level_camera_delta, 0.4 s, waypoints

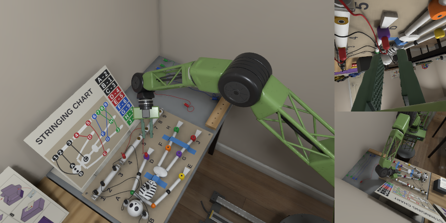R -88 892 530, 5 62 -78, 100 0 7, 21. Base. Camera 979, 0 80 60, 100 0 0

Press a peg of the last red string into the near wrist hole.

R515466596543475508500
